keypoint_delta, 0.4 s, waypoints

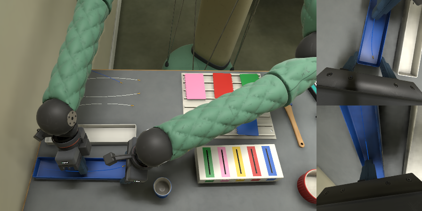R -214 715 194, 11 93 -35, 0 35 94, 0. L -92 722 198, -42 91 1, 1 0 100, 60. Camera 1590, 1 87 50, 100 -1 0

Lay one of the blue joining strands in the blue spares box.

R500498499500497492500503509 L500500500500499496500500505
